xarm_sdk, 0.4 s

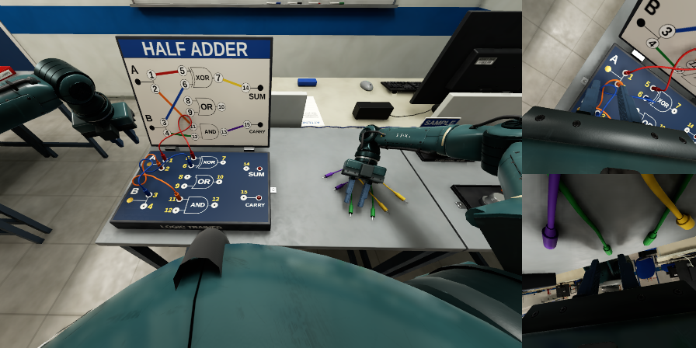R 339 -370 34, -65 45 -62, -56 -83 0, 30. L 599 256 186, 36 5 -93, 14 -99 0, 30. Base. Head -13 50. Camera 104 -18 535, 63 -15 -77, -23 -97 0
right.set_servo_cartesian([339.5, -370.4, 34.2, -179.6, 52.0, -34.0])
right.set_gripper_position(228)
left.set_servo_cartesian([599.2, 255.7, 185.8, 179.9, -21.1, 8.2])
left.set_gripper_position(233)
base.move(0.0, 0.0, 0.0)
head.move(-13.4, 49.9)

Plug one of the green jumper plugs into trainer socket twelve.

right.set_servo_cartesian([333.7, -368.1, 12.0, -179.5, 51.9, -34.0])
left.set_servo_cartesian([599.2, 255.8, 185.6, 179.9, -21.1, 8.2])
base.move(-0.1, 0.0, 0.0)
